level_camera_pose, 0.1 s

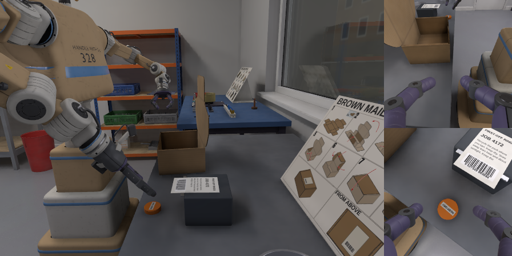R -129 285 531, 52 79 32, 53 0 -85, 70, tips 0 -43 146, 0 43 147. L -152 199 1156, 7 50 -86, -100 0 -8, 34, tips 0 25 146, 0 -25 147. Base. Camera 364, -1 26 97, 100 3 0
R468571383552579532553500415070t500500500i500500500 L462550539507550414400500492034t500500500i500500500 B500500500

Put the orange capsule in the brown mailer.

R468574383552579532553500415063t500505500i500495500 Li500501500
